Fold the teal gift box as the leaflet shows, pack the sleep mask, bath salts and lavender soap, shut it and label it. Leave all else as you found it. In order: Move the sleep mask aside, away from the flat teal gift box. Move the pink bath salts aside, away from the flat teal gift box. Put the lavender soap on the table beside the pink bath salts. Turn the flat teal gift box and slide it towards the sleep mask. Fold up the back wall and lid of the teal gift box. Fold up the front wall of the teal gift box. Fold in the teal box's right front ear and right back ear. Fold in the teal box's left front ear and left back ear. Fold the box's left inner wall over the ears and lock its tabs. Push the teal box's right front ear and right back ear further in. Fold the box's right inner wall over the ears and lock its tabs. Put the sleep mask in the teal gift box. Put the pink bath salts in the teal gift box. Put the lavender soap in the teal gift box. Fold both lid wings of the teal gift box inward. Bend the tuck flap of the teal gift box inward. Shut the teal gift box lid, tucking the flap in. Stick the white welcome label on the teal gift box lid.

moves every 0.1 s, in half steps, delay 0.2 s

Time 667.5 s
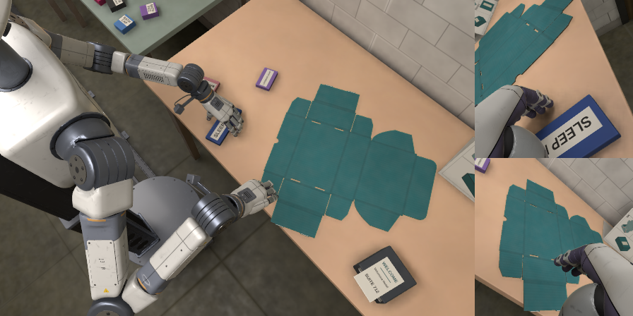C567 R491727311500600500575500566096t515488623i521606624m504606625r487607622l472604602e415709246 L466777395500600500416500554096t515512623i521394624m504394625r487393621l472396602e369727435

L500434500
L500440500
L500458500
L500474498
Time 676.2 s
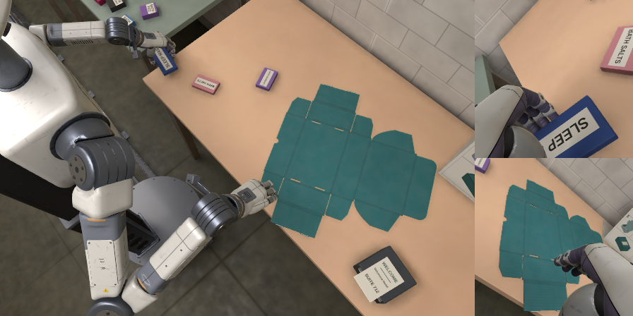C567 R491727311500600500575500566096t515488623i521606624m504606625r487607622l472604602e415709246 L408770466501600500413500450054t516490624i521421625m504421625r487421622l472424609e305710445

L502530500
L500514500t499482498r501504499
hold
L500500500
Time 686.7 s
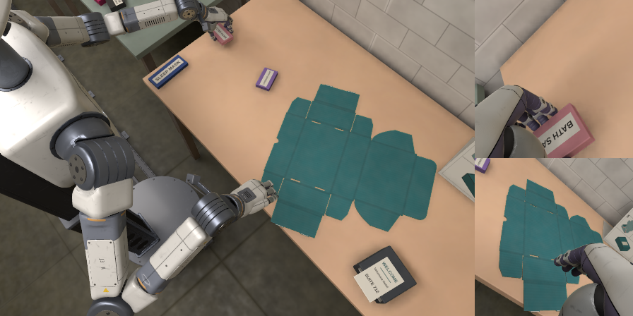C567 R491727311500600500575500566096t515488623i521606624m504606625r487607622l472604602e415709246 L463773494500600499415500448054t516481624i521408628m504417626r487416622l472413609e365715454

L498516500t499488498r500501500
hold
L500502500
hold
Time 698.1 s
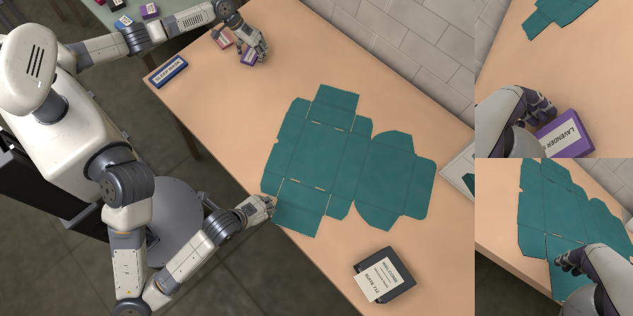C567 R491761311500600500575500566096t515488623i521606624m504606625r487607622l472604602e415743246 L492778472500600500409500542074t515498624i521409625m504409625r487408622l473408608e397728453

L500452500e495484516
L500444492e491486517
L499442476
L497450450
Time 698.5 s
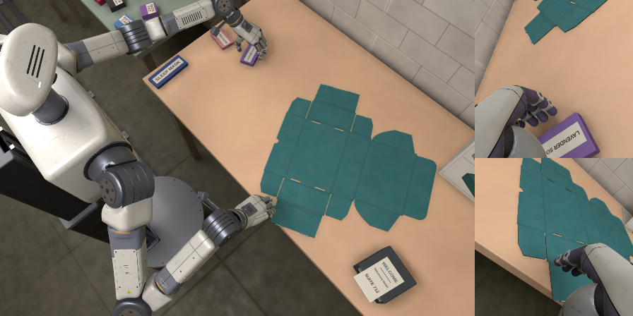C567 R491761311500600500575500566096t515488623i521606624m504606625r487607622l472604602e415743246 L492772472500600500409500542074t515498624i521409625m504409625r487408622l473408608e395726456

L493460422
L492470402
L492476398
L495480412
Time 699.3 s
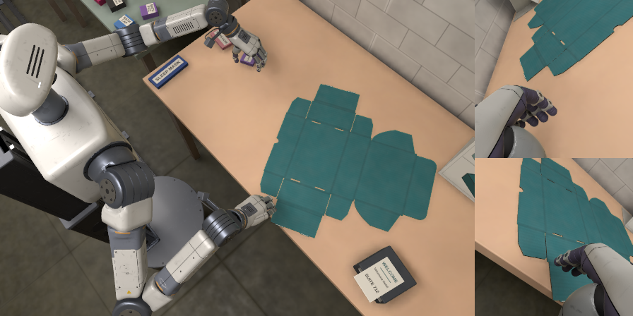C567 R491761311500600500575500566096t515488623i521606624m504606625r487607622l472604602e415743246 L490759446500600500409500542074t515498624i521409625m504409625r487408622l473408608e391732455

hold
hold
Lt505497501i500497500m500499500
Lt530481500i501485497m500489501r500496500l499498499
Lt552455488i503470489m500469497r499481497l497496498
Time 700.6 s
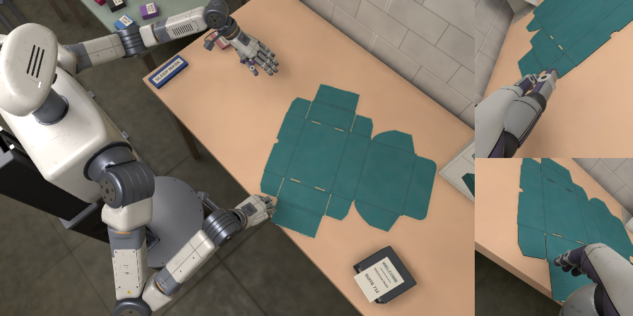C567 R491761311500600500575500566096t515488623i521606624m504606625r487607622l472604602e415743246 L490758444500600500409500542029t559398575i526358598m505349605r483357599l461379587e391732455

Rt557554489i503522488m500522494r499512496l498504497 Lt499499499m500498498l500499499
Rt551579468i505531477m500535486r497524488l494507495 Lt501500499
Rt513586454i504523481m500531484r496527484l491513489
Rt485564462m501520487l491515486 Lt499500500
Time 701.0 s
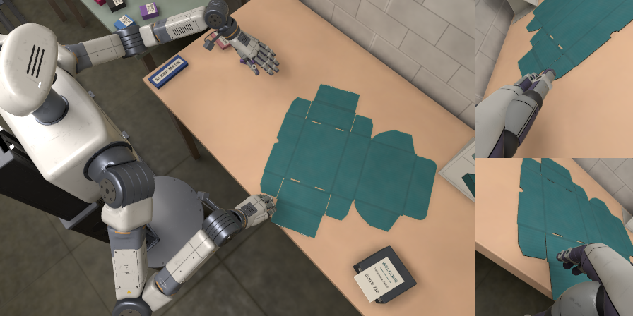C567 R491761311500600500575500566083t564524620i523622616m504623622r487615619l471605602e415743246 L490758444500600500409500542030t556396574i527357597m505345601r482355597l460377585e391732455

Rt479535478i501506493m501511490r498510492l494511489 Lt499500500m500501501
Rt487512494m500507493r499508492
Rt493503500i501504495m500504496r499506493l498504496 Lm500501501
R508504504502502498500t496501500l498505494 L504504494m500501501
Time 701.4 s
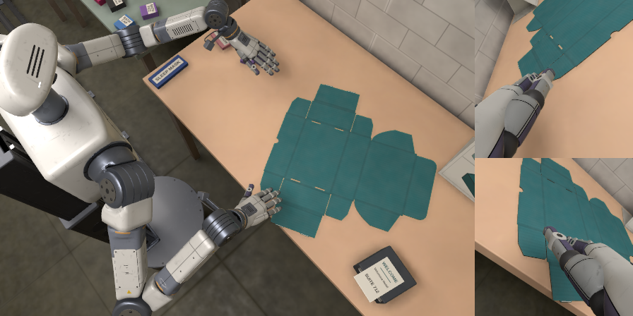C567 R491761311500600500575500566028t562600575i526638604m505650606r483639604l462617592e415743246 L490758444500600500409500542030t555396574i527357597m505345601r482355598l460377585e391732455

R521512509504504496500 L513512481498502496500
R543524518507510490500i500504496 L526524458495504490500
R568536528511514483500 L540536438491506486500
R588546535513518479500i500503496 L551546419489508483500
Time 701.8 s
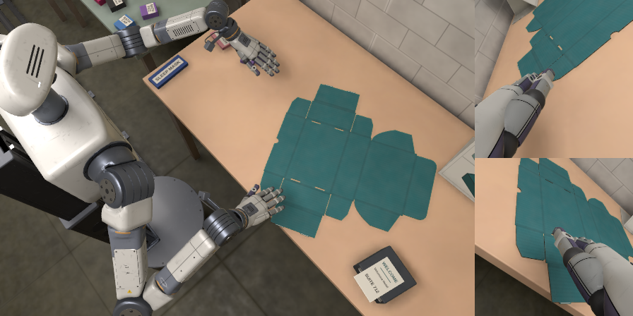C567 R494763312502600502576498565027t555604574i526639602m504654602r482644597l460621588e416745248 L491760442502600499410502543029t556396574i527357597m505347602r482355598l460377585e392734453

R597552540515520477500i500503496 L557552411489510481500
R592560539515520477500 L559554406489510479500
R580570533513518479500i501503496 L557556411489508479500
R558578525509514485500 L549564421491508481500
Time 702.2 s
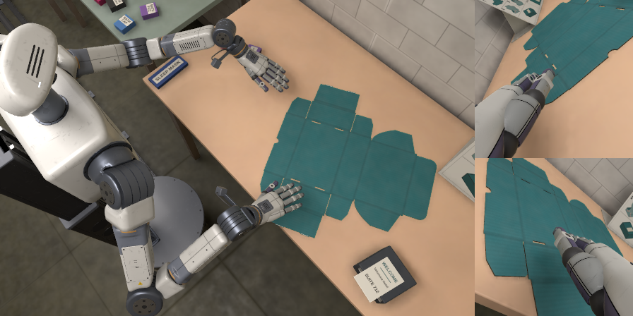C567 R509770319514599508582484556028t555604574i526641600m504654602r482645597l460621588e419753256 L500767428511599493413514547029t556396574i527357597m505347602r482355598l460377585e395739446

R533580514507508490500 L539574440493506484500e518516457
R514574507l501500500 L524578463495504490500e513502481
R504562502 L511576483e508492500
R500546500 L502564496e506492504
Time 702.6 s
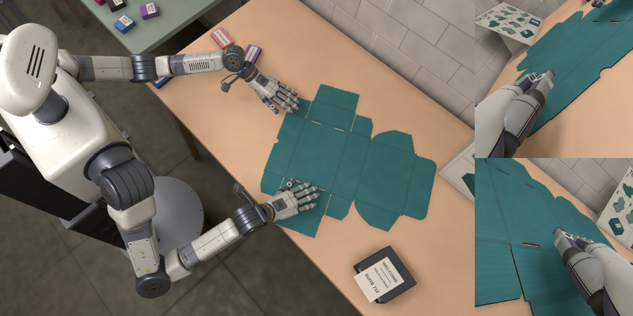C567 R522786324525596514584471546029t555604574i527641600m504654602r482645597l460621587e418762268 L511782411524596485418528550029t556396574i527357597m505347602r482355598l460377585e401743434

R500534500l499500500 L500552500e506494502
R498528498l499503496 L500538502e504494500
R500524498i500501499m500498502r500499502l499503496 L502528500e504494500
Rr500499502l499502496 L500524502
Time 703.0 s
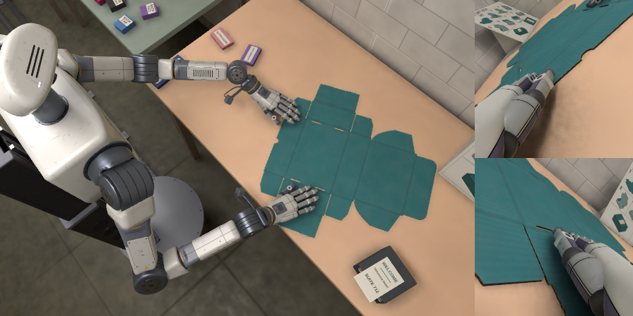C567 R522794325528595515583468545031t555604574i527644597m504655600r482645596l461620589e416762269 L512793410525595484419530550030t556396574i527356596m505345600r482355597l460377585e402742434

R500518500i500499500m500496504l499502497 L500520500
Ri500499500l499502497 Lm499504505
Ri501498501r501497503l499502497 Li499504504m499505506r500503503
Ri501498501l499502496 Li499504505r500504504
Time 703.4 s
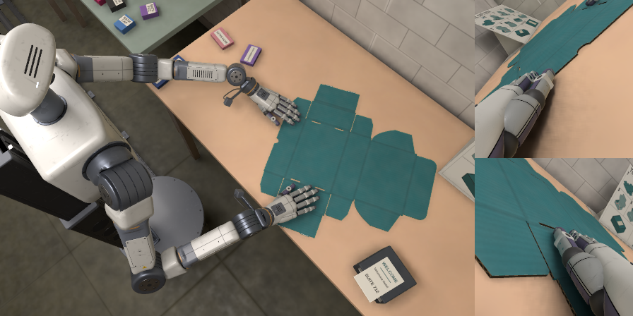C567 R522795324529594515583467545032t555604574i526646594m504657598r482647595l461622587e415762269 L512794410528595483420532550033t556396574i527354594m505343598r483353595l460377585e402742434

Ri501498501r501496504l499501496 Lm500506507
R496514496496498508500m501496505r501496505 L486516499502496508500m500507508
R492514494496494508500i501499500r501497504l500500498 L470516494502492508500i500505506m500507508r499503504
R482512493496486508500i501498501m501495506r501496505l501499502 L439516488503486510500m500508509r500503504
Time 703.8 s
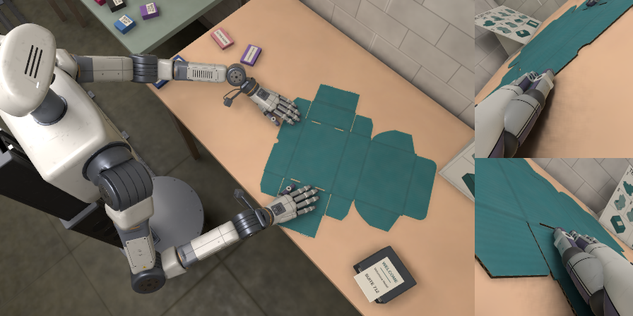C567 R522795325529594516583467545032t555604574i527646594m504657597r482647595l460623585e415762269 L512794410528594483420533550032t556396574i527355595m504344599r482354595l460377585e401743435

R473510492496480508500i501494505m501494507r501495507 L415514483504482508500r500504505
R467510490496476508500i500493506m501493508r501494507 L394516476502478508500i501505506m501509510r501505505
R467512490496474508500i500496505m501493509l500501500 L390516472502478508500i501506506m501509510r501505505
R467514492496474508500m501493508r501496505 L392516470502476508500m501510510r501505505
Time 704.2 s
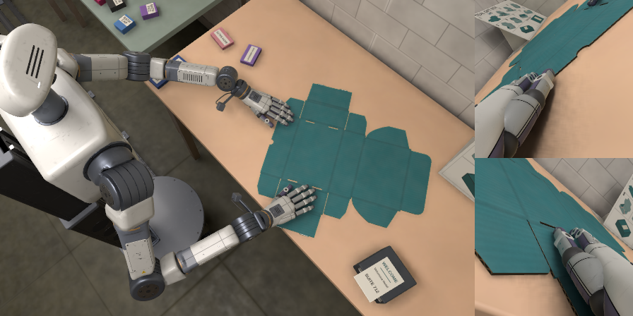C567 R519795324528595517579467551032t555604574i527645593m504657597r482647594l460622585e416758263 L503794408529595486416533543032t556396574i526355595m503344599r481354596l460377585e391747441

R468514494496474508500i500497504m501492509r501494507 L394518470503476510500i502506506r501505505
R468514496496472508500i501497505m501490511r501494506l500499500 L394518470503476510500m502509510r502505506
R468514496494472508500r502493507 L396518472503476510500m502509510r502505506
R468516498494472508500i501499502r502494506e537444456 L398518470503474510500
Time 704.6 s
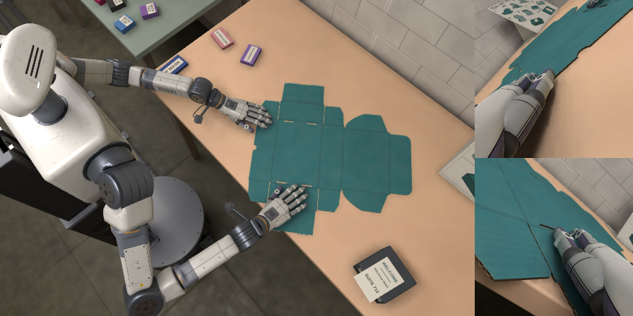C567 R514794322525594522570467563031t555604574i527644595m504656599r482646596l460624585e418748251 L484794402532594490410533528030t556396574i526357597m503346601r481356597l460377585e369758441

R468516500494472508500i500496504m502490510e538448464 L400518468501474510500i501505506m502510510r501504505
R470516502494474508500m502490510r503495506e540450468 L404518470501476510500
R472516504492476508500i500496504m502490510 L414518473503478510500r501504504
R476518503492480508500 L433518480503482510500r501503503
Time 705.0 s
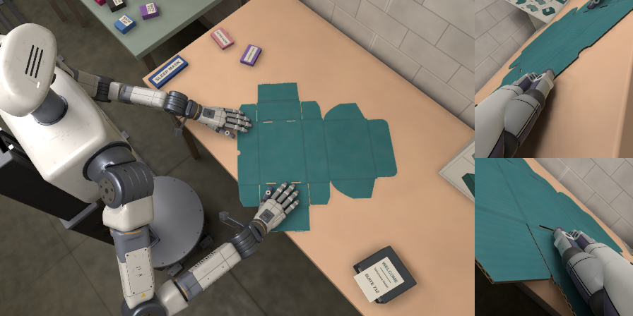C567 R508794322522594526558466574030t555604574i527644596m504654601r481645597l460623585e424737242 L465794396533594495407534513030t556396574i527357597m504346601r482355598l460377585e350766430

R482518501492484508500i500497503m502490510 L451518485501486510500i500504504m501510510r500504504
Rr503496504 L474518496
Li499504504
Ri500498503m502490511 L494518504
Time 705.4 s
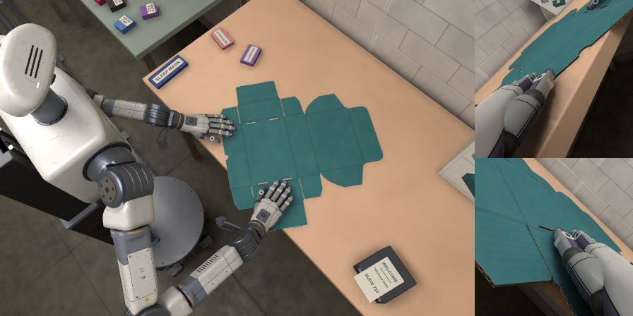C567 R504794323519594528549466580030t555604574i527643596m504654601r482645598l460623585e428731238 L452794391534594499406534502030t556396574i528357597m505346601r483355598l460377585e336769420

hold
Ri500497504
Ri499496505m502490510 L494512504i499504504r499503504
Rm502491510 L494504504m500511511
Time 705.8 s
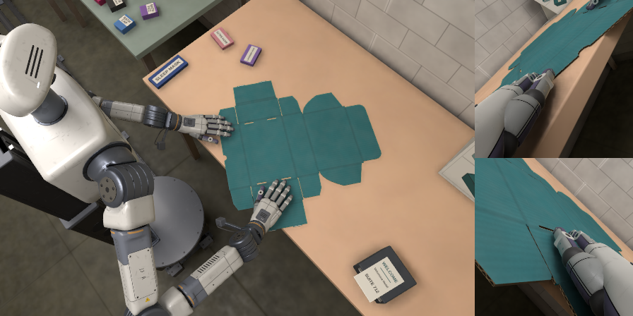C567 R504794323518594529548466581030t555604574i527644596m504654601r482645597l460623585e428731238 L451794390534594499406534501030t556396574i528357597m505346601r483355598l460377585e335770419

Rm502490510 L498490504i498504504
L502474508501500510500i498504504r500505505
Rm502491509 L519464515500508508500r500505505
Rm502489511 L542462528500518504500i500498498r500498497
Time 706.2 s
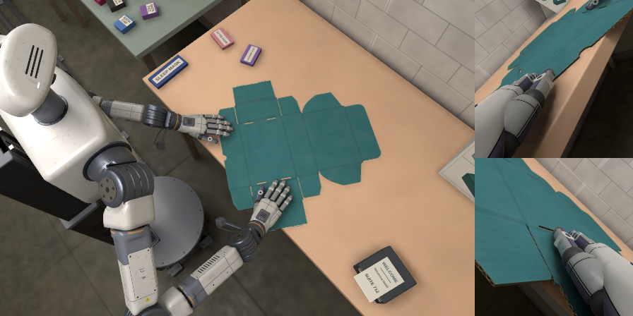C567 R504794323518594529548466581030t555604574i527644597m504654601r483645597l460623585e428731238 L451793390532595499405532501028t556396574i527359599m505348603r483356600l460377585e336770419

L570472540500530502500i501496496m500498498r500495494
L591486549500540502500i501496496m500492492
Rm502489511 L603494556500548500500m500491491
Rm502488511 L610496562498550500500
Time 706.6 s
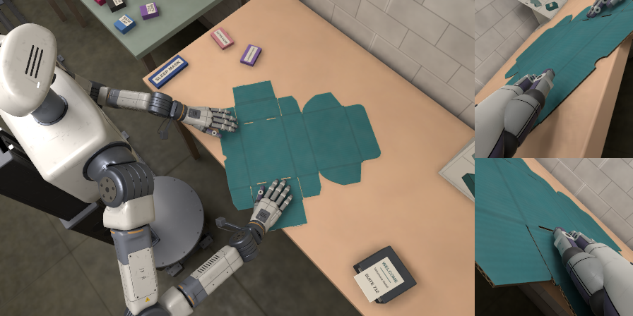C567 R504794323518594529548466581030t555604574i527643597m504654601r482645598l460623585e428731238 L457786394529596496405529512024t556396574i526359599m505356611r483357600l460377585e346767430

L606498560498546500500
L595506553498540500500e599432542
Rr502496504 L572518538498532498500
Ri498497504m502488512 L543532523498520498500
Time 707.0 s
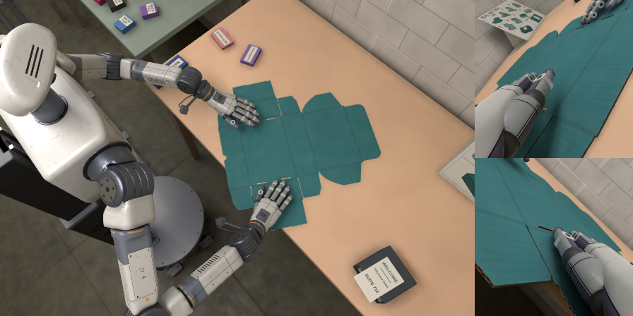C567 R504794323518594529548466581030t555604574i527643597m505654601r483644598l460623585e428731238 L477785405526596487414529542029t556396574i527357597m505347602r483355597l460377585e368752449

L521540511
Ri498496504 L506542504500502500500
Ri498493507 L502536500
Ri499494505 L502526500
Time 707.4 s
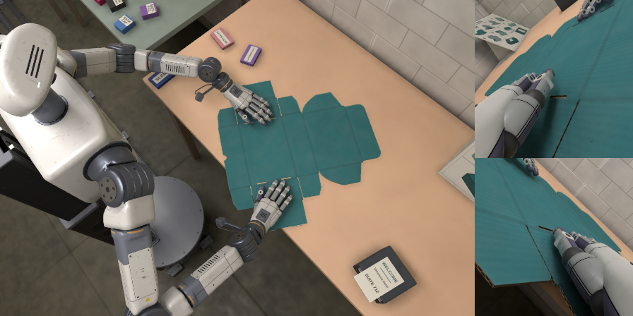C567 R504794323518594529548466581030t555604574i527644597m505654601r482644598l460623585e428731238 L487791411524595483422530555029t556396574i527357597m505347602r483355597l460377585e379748449

Ri499498502 L500522500m499502502
Ri499498502 Li500502502m499503504
Li500502503r499502503
Rm502488512
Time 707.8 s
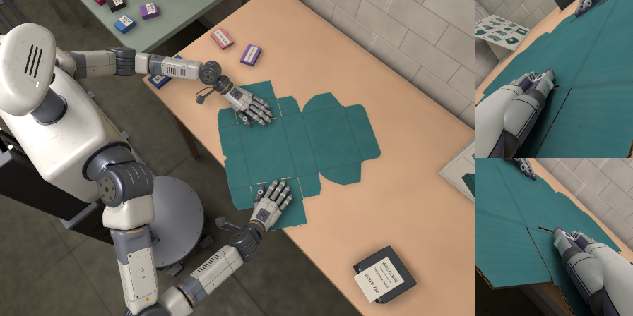C567 R504794324518594529548466581029t555604574i526643597m504653602r482644598l460623585e428731238 L488794411526595482423532555032t556396574i527355595m505344598r483354595l460377585e378749448

Ri500497502 Li500504504m499505506r500503504
R494518496r502497504 L500514498i500504505r500503503
R492518496492492506500i500497503 L488514497502498508500m499505506
R488518499492488506500r502497504 L470514498502494508500i500504505m499506507r500503504
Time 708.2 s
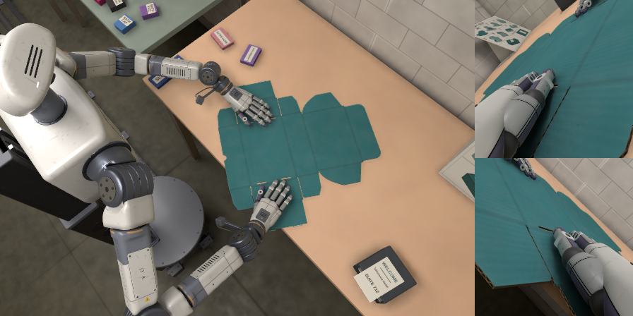C567 R504794323518594528548466581029t555604574i526643597m504654602r482644598l460623585e428731238 L487794411527594482423533554032t556396574i527355595m505344598r482353595l460377585e378749448

R482518503492482506500 L442514495504486508500r500504505
R476516507490478507500i500496504r503497503 L416514495504482508500i502505505
R473516510490474509500r502498502 L397516494502478508500i502505505m501507508r501505505
R471516512490472509500i500496504r502498502 L393516492502476508500m501508508
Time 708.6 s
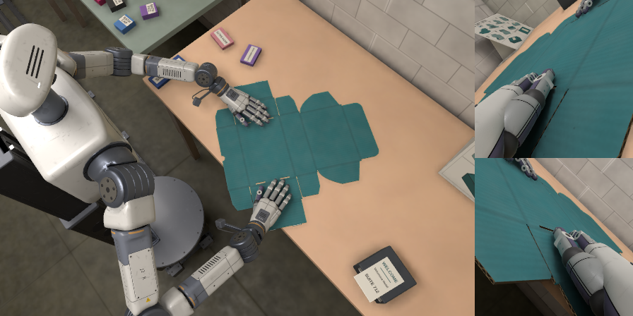C567 R503794324517594530544466583030t555604574i526643596m503654601r482645598l460623585e428731238 L483794410528595483420533551032t556396574i525355595m503344599r481353596l460377585e372750449

R469518514490470507500m504487512r501497503 L393516490502476508500i502505506m501508509
R467518516490470505500i501497504r501497503 L391516490502476508500m501509509
R465516520490470505500 L393516490502476508500i501505506m501509510r501505505
R465516522488472507500i501496505m505487512 L393516488502476508500
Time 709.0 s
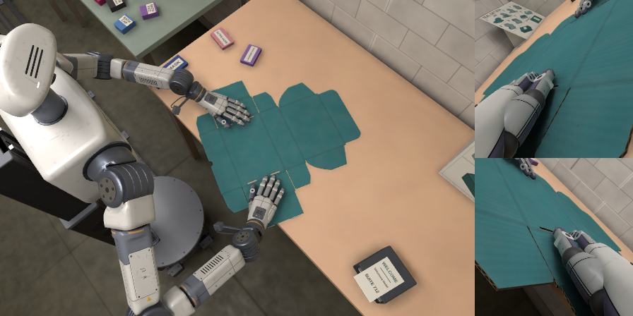C567 R498794326512594532531466589029t555604574i526643597m503654602r483645598l460623585e429732238 L464794408530595487413532538031t556396574i527356596m504345599r482354596l460377585e352755449

R465516524488472507500i501497504r500498503 L395518488500474508500m500509510r500505505
R465516524488470505500i501498503 L395518486500474508500r500504505
R463518524488472505500m504487513e546486499 L401516486501476510500m500510510
R465516524488474505500r499497503e546486499 L409516485501478510500r500505506
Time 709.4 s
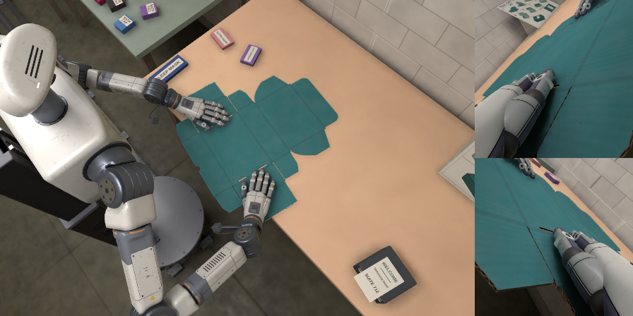C567 R492794331506594533514466593030t555604574i527644597m504654601r484645598l460623585e433733240 L442794405533594492408534521030t556396574i527356596m505345600r483355597l460377585e324759438

R471516520488478505500i501498502r499496504e542488500 L429516490501482510500
R481516513488484503500r499497503e534490500 L448516495501486510500m500510510
R486516505488490503500m505486513e528488498 L470516500m500510511
R492516500i501497503 Lm500511511
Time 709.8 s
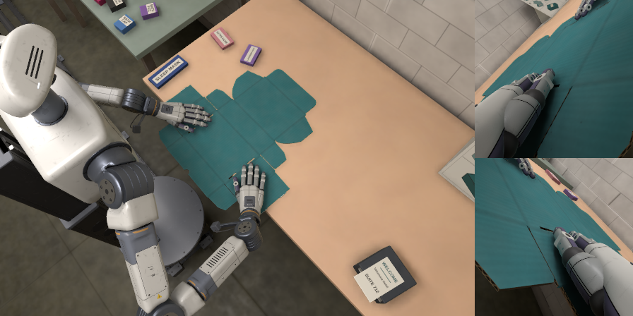C567 R487794335502594534502466594030t555604574i527644597m504654601r483645598l460623585e436733240 L429794403533594496406534509030t556396574i527356597m505346601r483355597l460377585e311758429

Ri501497504m505486514r499497503 L492516502i499505504
hold
Rm505485514r498497503 Li499505505m499511511
R496512498m505486514 L494514502i499504505m499512512r499505505
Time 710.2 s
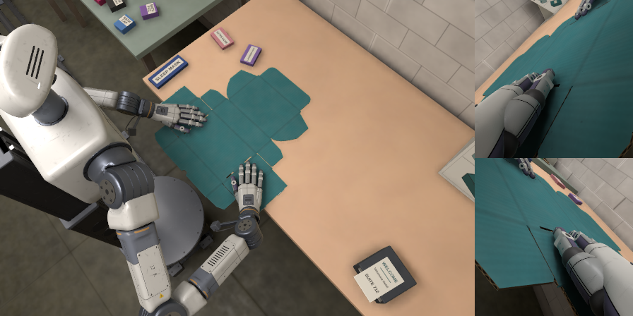C567 R486794336501594534499466594030t555604574i527644596m504654601r483645597l460623585e437733240 L426794402533594497406533507030t556396574i528356596m505346601r483355597l460377585e307757427

R496502498i500497503e522474499 L494504502e502488498
R496488498m505486513e522460499 L494490504i499506506e502472498
R496472498i500498501m505487512e520446499 L494472504i499505505e502458500
R498456498i500500499m503487511r500501499e518440495 L496456502e504454504
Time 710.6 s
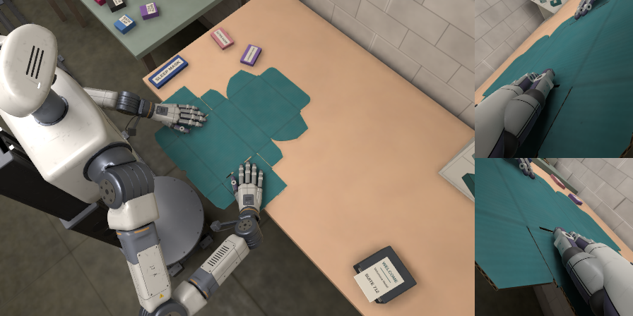C567 R486794336500594534499466594029t555604574i527643598m504653602r483644598l460623585e437732240 L426793402533594497406533507029t556396574i527357597m504346602r482356598l460377585e307757427

R498446498i500502498m501492506r501502498e514440495 L498446502i500497498m499507507r500497497e504452504
R500444500i500502498m498501499r501502498e508442496 L500442500i501495496m500496496r500496496e502452502
R500450500m496508493e504448500 L500450500i501496496m500492493e502454500
R500454500m496510491e502452500 L500454500m500491490r500498498e502454500
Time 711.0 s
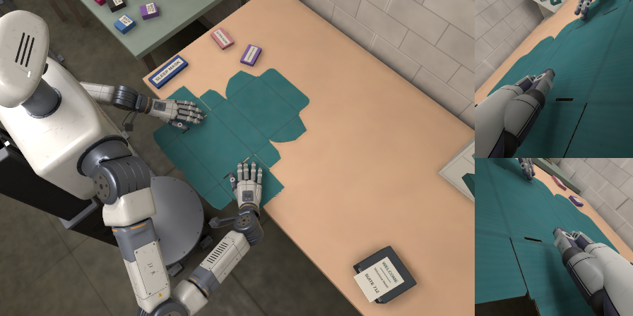C567 R485786336499595530498470595022t555604574i527642598m509639615r482644599l460623585e439722240 L425786402530596497405530507022t556396574i526361601m504357613r482359601l460377585e307748427

R498456500m497509491e500454500 L500456500i500498497m500494494e500454500
R498456500m499506494e500456500 L500456500i500498497e500454500
R500458500e500458502 L500458500e500456500
R500458500e500458502 L500458500e500456500
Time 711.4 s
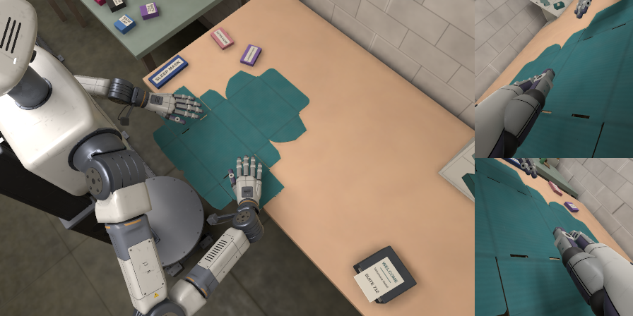C567 R485776336499596529498471596028t555604574i527643597m505650605r482644598l460623585e440712239 L425776402529596497405529506028t556396574i527358599m504348603r482355597l460377585e308739427

R500458500e500456500 L500456500e500456500
R500456500e500456500 L500456500e500456500
R500460500e500458502 L500460500e500456498
R500470500e498464504 L500472500e500456496
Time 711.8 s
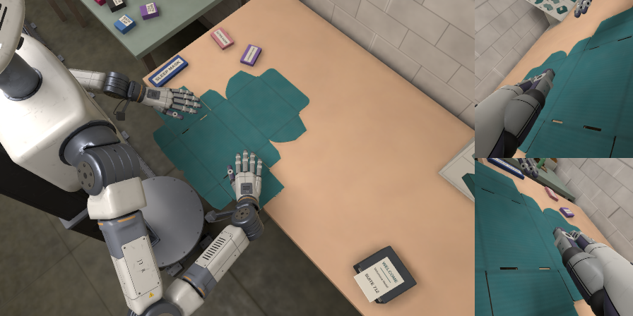C567 R485767336499596529498471596029t555604574i527643597m505653602r482644598l460623585e440703239 L425767402529596497405529506029t556396574i527359600m504346602r482355597l460377585e308730427

L500486500e500472496
L500496500e500490498
Le500502500
hold
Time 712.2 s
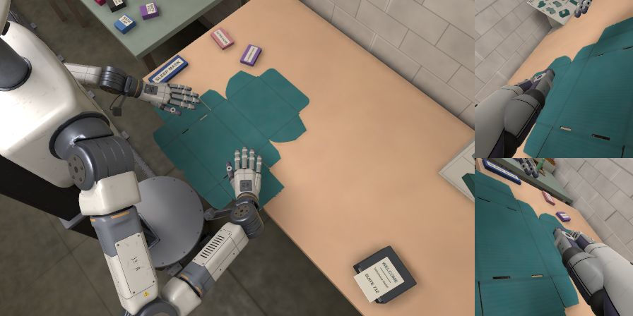C567 R485761336499596529498471596029t555604574i527643597m505653602r482644598l460623585e440696240 L424761402529596497405529506029t556396574i527359600m504346602r482355597l460377585e307722426

R500498500
hold
R494502502500502500500 L502500506502500502500
R483508511500506500500 L505504522506500504500
R461518524500514500500 L509508546511500509500
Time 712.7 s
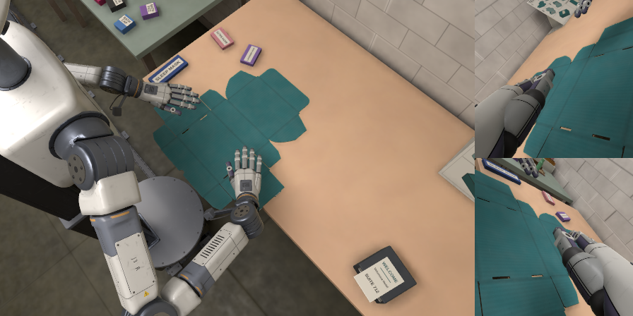C567 R485761336499596529498471596029t555604574i527643597m505653602r482644598l460623585e440696240 L425761402529596497405529506029t556396574i527359600m504346602r482355597l460377585e307722427

R434528542500526500500 L514514575517502515500
R413536553500534500500e421540515 L518518601521502521500
R403538562502536500500e366572540 L519522613521504523500
R404538564502538498500e335580564 L515522615517504523500
